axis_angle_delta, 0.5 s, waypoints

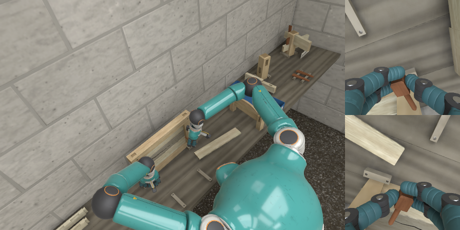R 456 -114 171, 20 0 -98, -39 92 -7, 6, tips 0 -12 144, 12 6 143, -12 16 147. L 449 201 147, 19 0 -98, 39 92 7, 5, tips 0 11 144, 12 -5 143, -12 -16 147. Base. Camera -148 396 1219, 58 -39 -72, -67 -73 -14

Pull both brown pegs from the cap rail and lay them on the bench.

right position: -0.2 4.2 -10.7; rotation: 0.89 -0.46 0.02 0.2; gripper: 0.0; thumb: 0.0 0.8 -0.3; index: 0.0 0.0 0.0; middle: 0.0 -1.3 -0.5
left position: -0.5 0.6 -11.1; rotation: 0.64 -0.19 -0.75 0.1; gripper: 0.0; thumb: 0.0 -0.8 -0.3; index: 0.0 0.1 0.0; middle: 0.0 1.5 -0.5
base: 0.0 0.0 0.0
